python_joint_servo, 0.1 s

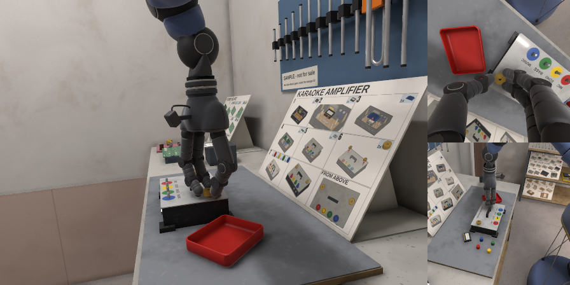R joints 128 36 -115 122 -73 24 68, 634 -154 85, 0 1 -100, -25 97 0, 14, tips 0 -19 176, 15 17 178, -15 17 178. Torso joints 450. Base. Camera 419 -614 252, 45 88 -16, 88 -46 -7
arm.servo_j([2.233, 0.634, -2.004, 2.128, -1.275, 0.427, 1.187])
arm.gripper.move(0.014)
arm.move_thumb(0.000, -0.019, 0.176)
arm.move_index(0.015, 0.017, 0.178)
arm.move_middle(-0.015, 0.017, 0.178)
torso.move(0.450)
base.move(0.000, 0.000, 0.000)

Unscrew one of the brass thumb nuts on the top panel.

arm.servo_j([2.246, 0.622, -2.027, 2.122, -1.261, 0.432, 0.784])
arm.gripper.move(0.000)
arm.move_thumb(0.000, -0.012, 0.174)
arm.move_index(0.015, 0.010, 0.176)
arm.move_middle(-0.015, 0.011, 0.176)
torso.move(0.451)
